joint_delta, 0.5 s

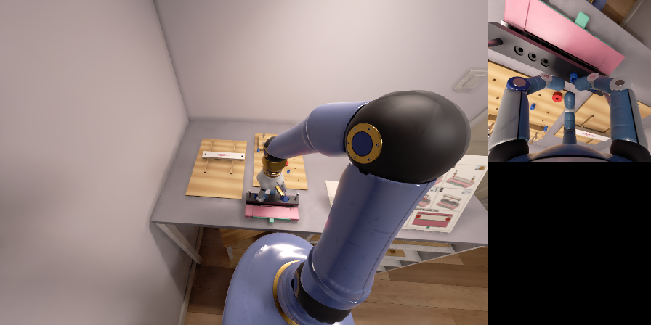R joints 4 13 22 133 -7 35 -64, 367 97 75, 0 1 -100, 3 100 1, 17, tips 0 -17 132, 15 9 132, -14 8 133. Torso joints 596. Base. Head 5 52. Camera 14 157 704, 62 5 -78, 8 -100 0

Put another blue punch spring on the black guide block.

R464644392293498561761501t500500500i500499500m500500500 B500500500 E500499
